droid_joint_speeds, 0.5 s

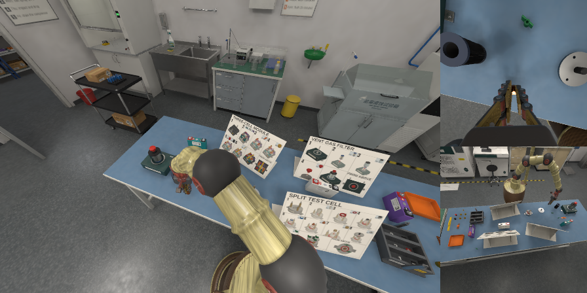R joints -53 27 34 79 0 39 43, 402 499 55, 1 0 -100, 18 -98 0, 9. Torso joints 279. Base. Camera 54 218 917, 65 14 -75, 22 -97 1

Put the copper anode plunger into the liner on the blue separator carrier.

[0.28, -0.42, 0.05, 0.37, 0.00, 0.00, -0.28, 0.95, 0.000, 0.000, 0.000, 0.000]
